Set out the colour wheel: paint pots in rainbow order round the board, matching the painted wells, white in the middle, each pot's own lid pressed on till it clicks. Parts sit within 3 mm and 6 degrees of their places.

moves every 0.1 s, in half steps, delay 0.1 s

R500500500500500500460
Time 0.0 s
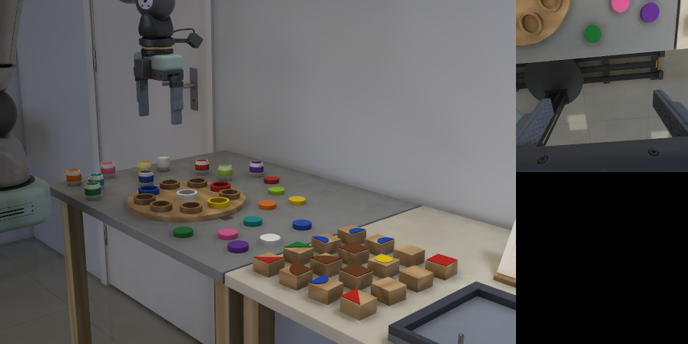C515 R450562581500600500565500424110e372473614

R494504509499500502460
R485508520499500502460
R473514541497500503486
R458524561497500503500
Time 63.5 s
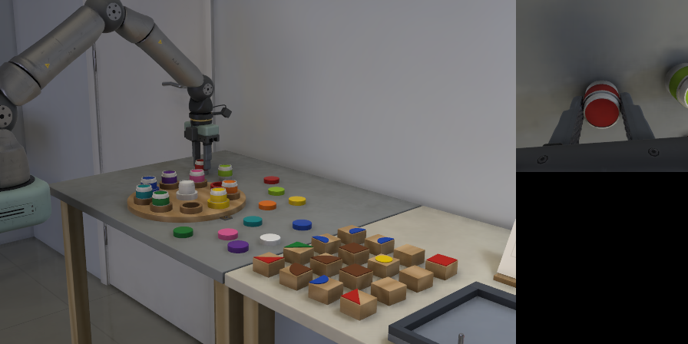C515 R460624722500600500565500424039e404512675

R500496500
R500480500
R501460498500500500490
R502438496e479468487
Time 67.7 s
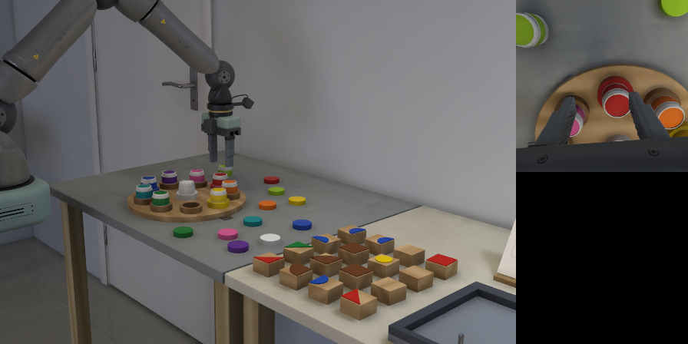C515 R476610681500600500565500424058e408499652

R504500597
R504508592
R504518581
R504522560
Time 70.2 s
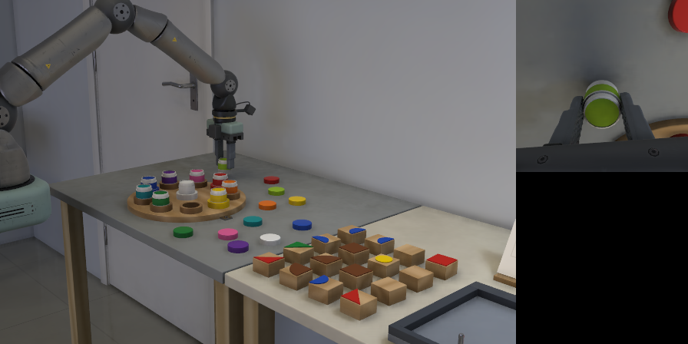C515 R477615705500600500565500424039e411510665

R491434458
R485456429
R482476411
R480492401e479456457
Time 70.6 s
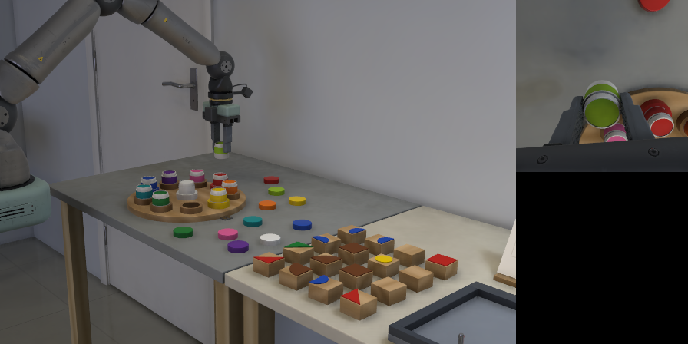C515 R474605692500600500565500424039e406499656

R479500399
R479500399
R479500397
R479500399
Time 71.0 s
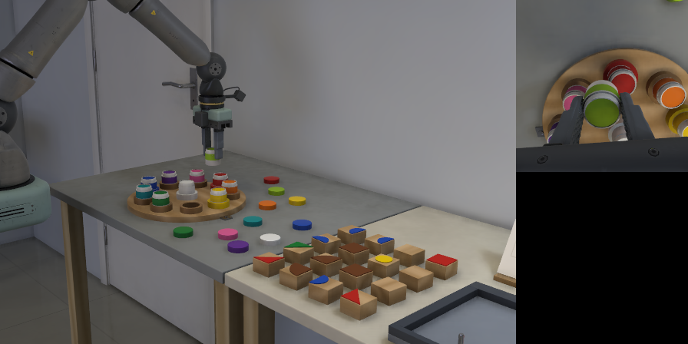C515 R470605669500600500565500424039e402491646

R479500399
R479500399
R479498399
R479500399
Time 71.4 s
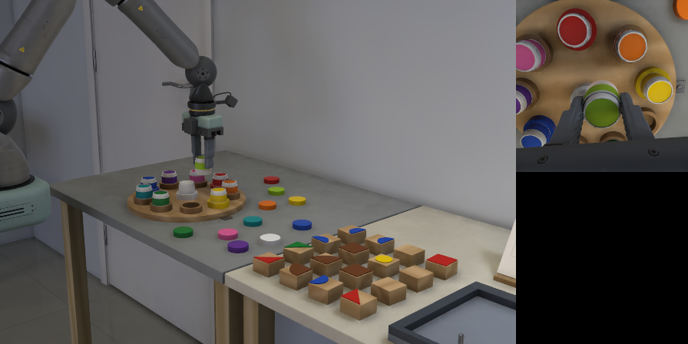C515 R465605649500600500565500424039e400486638

R481506404
R483512413
R487516436
R492518462
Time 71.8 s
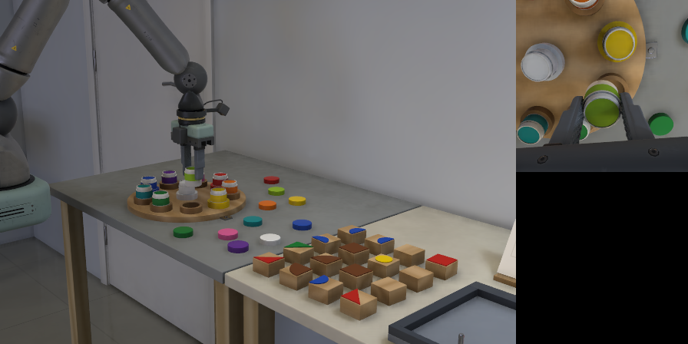C515 R461607628500600500565500424039e398483627

R496512483
hold
R500500500
hold
R500504500
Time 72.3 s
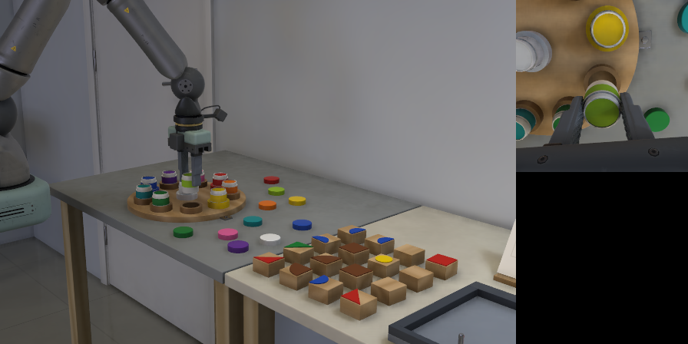C515 R460609625500600500565500424039e399484627

R500524500
R500544500
R500542500
R500532500
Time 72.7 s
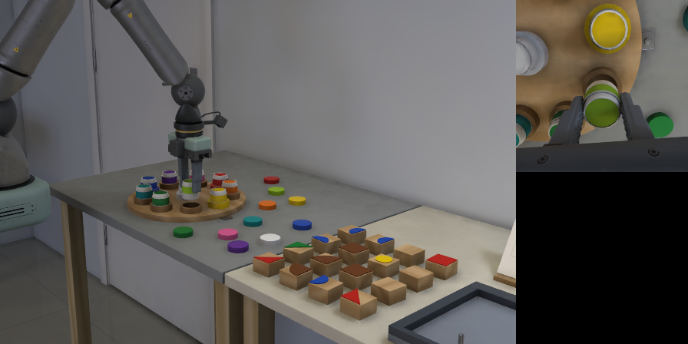C515 R460615625500600500565500424039e404487627

R500526500
R500522500
R500510500
hold
